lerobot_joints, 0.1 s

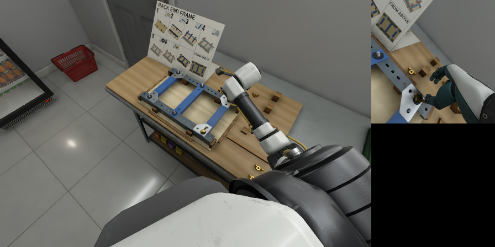R joints 6 34 96 6 -77 52, 451 -494 107, 0 0 -100, 67 -74 0, 37, tips 15 24 124, 24 76 125, 6 76 125, -10 40 66, -21 39 60. Torso joints 440. Base. Head -26 57. Camera 54 -36 709, 48 -23 -84, -44 -90 0
{"j1.pos": 6.0, "j2.pos": 34.2, "j3.pos": 95.6, "j4.pos": 5.5, "j5.pos": -76.8, "j6.pos": 51.8, "grip.pos": 39, "thumb_x.pos": 15.2, "thumb_y.pos": 24.0, "thumb_z.pos": 123.8, "index_x.pos": 24.0, "index_y.pos": 76.3, "index_z.pos": 125.2, "middle_x.pos": 6.2, "middle_y.pos": 76.1, "middle_z.pos": 125.3, "ring_x.pos": -9.7, "ring_y.pos": 40.4, "ring_z.pos": 65.8, "little_x.pos": -20.9, "little_y.pos": 38.7, "little_z.pos": 60.0, "t1.pos": 440.3, "forward.pos": 0.0, "left.pos": 0.0, "turn_left.pos": 0.0, "pan.pos": -25.9, "tilt.pos": 57.3}

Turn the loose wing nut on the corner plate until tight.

{"j1.pos": 3.2, "j2.pos": 34.6, "j3.pos": 99.1, "j4.pos": 7.2, "j5.pos": -75.7, "j6.pos": 49.6, "grip.pos": 45, "thumb_x.pos": 12.1, "thumb_y.pos": 18.0, "thumb_z.pos": 123.8, "index_x.pos": 23.5, "index_y.pos": 77.2, "index_z.pos": 125.3, "middle_x.pos": 6.1, "middle_y.pos": 76.5, "middle_z.pos": 125.2, "ring_x.pos": -9.8, "ring_y.pos": 40.4, "ring_z.pos": 65.6, "little_x.pos": -20.7, "little_y.pos": 38.7, "little_z.pos": 60.1, "t1.pos": 440.2, "forward.pos": -0.2, "left.pos": 0.2, "turn_left.pos": 0.0, "pan.pos": -25.9, "tilt.pos": 57.3}
